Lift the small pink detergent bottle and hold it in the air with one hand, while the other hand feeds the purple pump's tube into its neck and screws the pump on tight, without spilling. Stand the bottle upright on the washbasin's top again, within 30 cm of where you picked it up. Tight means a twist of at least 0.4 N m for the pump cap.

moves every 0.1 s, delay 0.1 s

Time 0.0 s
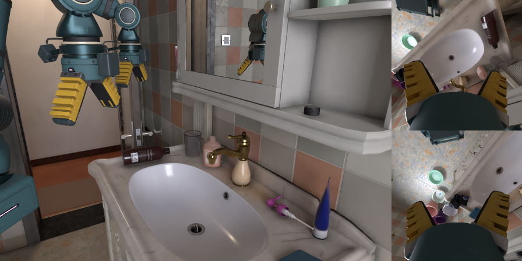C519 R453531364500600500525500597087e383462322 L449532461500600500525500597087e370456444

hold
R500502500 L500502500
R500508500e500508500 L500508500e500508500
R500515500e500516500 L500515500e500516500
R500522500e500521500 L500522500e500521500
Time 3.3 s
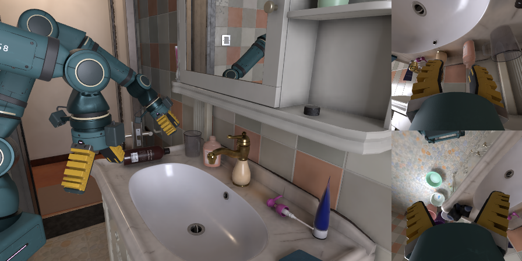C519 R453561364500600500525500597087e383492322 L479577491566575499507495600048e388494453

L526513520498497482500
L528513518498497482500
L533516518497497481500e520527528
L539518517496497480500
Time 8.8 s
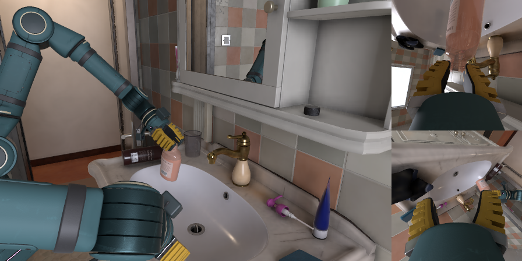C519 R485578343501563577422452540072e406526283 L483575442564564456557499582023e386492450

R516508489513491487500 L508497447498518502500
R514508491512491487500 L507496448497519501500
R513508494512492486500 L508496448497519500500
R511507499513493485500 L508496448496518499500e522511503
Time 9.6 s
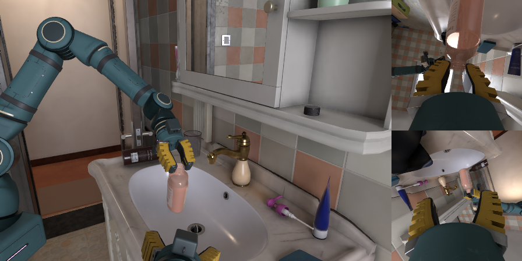C519 R493583344501531595402481507072e413551275 L490573398533556424591504542023e404500451

R501503520511496487500 L507496449492516496500
R500503520509497489500 L506497455492514496500
R500503517507498491500 L506497463493511496500
R499502512504499494500 L504497474495508497500
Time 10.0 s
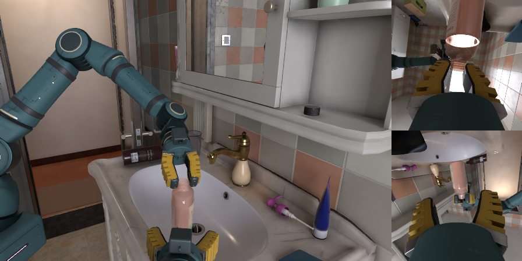C519 R493585351501519598400496501072e415558276 L492572380519546414597502523023e414506450

R500501509502499497500 L502498484497505498500
R500500505 L501499493
R500500503 L500499497
L500499499500500500500
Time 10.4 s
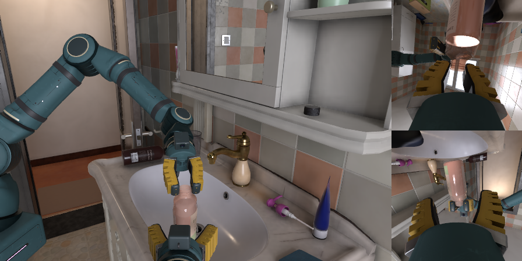C519 R493585354500516599400500500072e416561276 L494571374515543411599500516023e419510449

hold
L500500501
hold
hold
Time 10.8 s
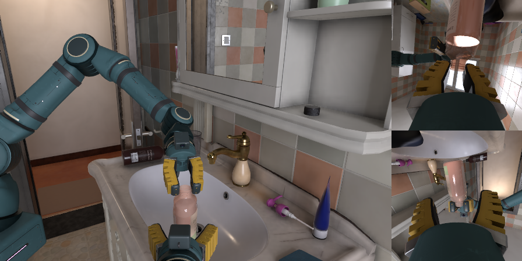C519 R493585354500516599400500500072e416561277 L494571373515543411599500516023e419510449

hold
R499502507500501500496
R499503515500503500493
R499505524499503500500
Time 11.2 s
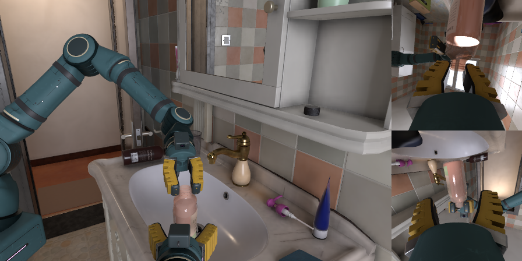C519 R493586357502516599400500502071e416561277 L494571374515543411599500516023e419510449

R499505530499503500491
R500506531
R501505528500502500500
R501504521
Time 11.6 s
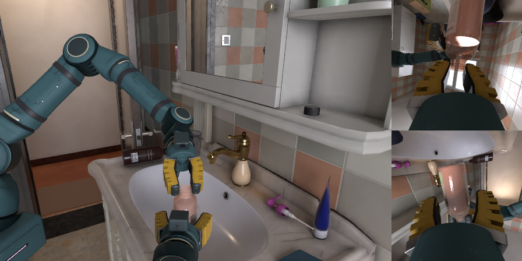C519 R493588369505517598400500505063e419562281 L494571374515543411599500516023e419510449

R500502515
R500501507
R500500502
hold
